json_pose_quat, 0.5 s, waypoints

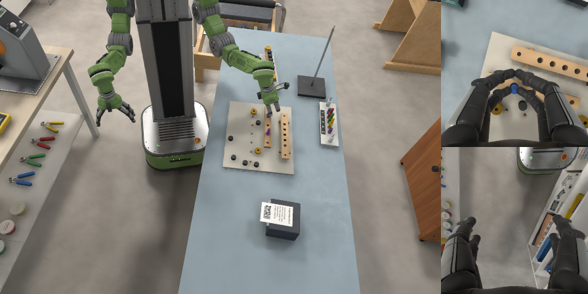R 423 -263 62, 0 0 -100, 0 100 0, 126, tips 18 -74 147, 18 74 147, -18 74 147, -18 -74 147. L 477 431 72, 1 34 -94, 100 -2 0, 0, tips 18 7 146, 18 -6 146, -18 -12 147, -18 12 147. Base. Camera 1382 -35 1143, -56 15 -82, 18 98 5
{"right": {"position": [0.423, -0.263, 0.062], "rotation": [0.000, 0.000, -1.000, 0.000], "gripper": 0.126, "thumb": [0.018, -0.074, 0.147], "index": [0.018, 0.074, 0.147], "middle": [-0.018, 0.074, 0.147], "ring": [-0.018, -0.074, 0.147]}, "left": {"position": [0.477, 0.431, 0.072], "rotation": [0.121, -0.705, -0.688, -0.124], "gripper": 0.000, "thumb": [0.018, 0.007, 0.146], "index": [0.018, -0.006, 0.146], "middle": [-0.018, -0.012, 0.147], "ring": [-0.018, 0.012, 0.147]}, "base": [0.000, 0.000, 0.000]}

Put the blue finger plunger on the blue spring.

{"right": {"position": [0.422, -0.264, 0.062]}, "left": {"position": [0.482, 0.504, 0.126], "rotation": [0.107, -0.774, -0.609, -0.136], "thumb": [0.018, 0.006, 0.145], "index": [0.018, -0.004, 0.145], "middle": [-0.018, -0.005, 0.145], "ring": [-0.018, 0.005, 0.145]}}
